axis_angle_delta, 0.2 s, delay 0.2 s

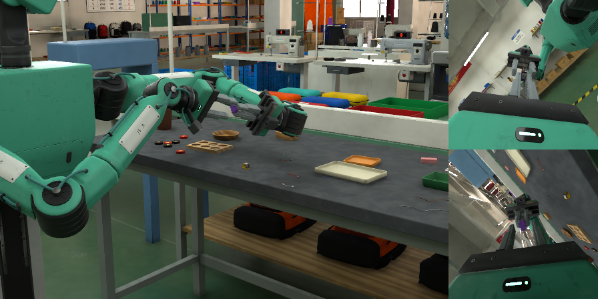R 418 385 202, 17 95 -26, -54 -14 -83, 36. L 425 420 193, -17 -95 27, -53 -14 -84, 10. Camera 1403 -721 458, -65 72 -24, 74 67 -1

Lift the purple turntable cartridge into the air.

right position: 0.0 0.0 0.0; rotation: 0.05 -1.00 0.00 0.4; gripper: 0.0
left position: -0.3 -1.1 0.2; rotation: 0.71 -0.09 0.70 0.1; gripper: 0.0
